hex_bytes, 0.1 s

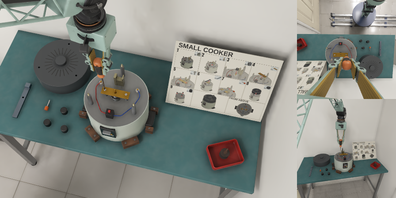R -163 1017 620, -2 100 -1, -93 -1 36, 32. Base. Camera 2141, 0 90 44, 100 0 0

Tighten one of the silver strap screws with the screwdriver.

80480780B808800635FF5800800800
